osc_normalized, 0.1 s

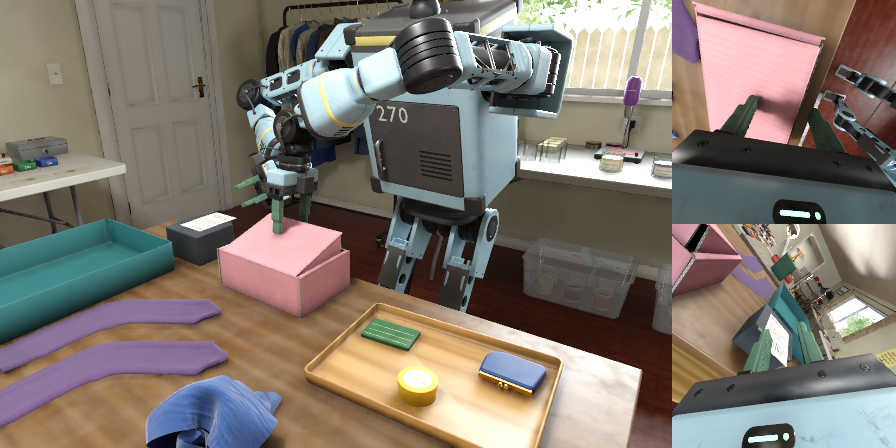R 392 -297 928, 99 10 -9, 12 -39 91, 36. L 438 -68 919, 13 0 -99, -99 -10 -13, 71. Base. Camera 1064 647 1277, -69 -64 -35, -68 74 -1

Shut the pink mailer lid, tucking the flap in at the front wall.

[-0.010, -0.053, 0.002, -0.119, -0.009, 0.014, 0.35, -0.007, 0.000, -0.037, -0.009, 0.050, 0.001, -0.29, 0.000, 0.000, 0.000]
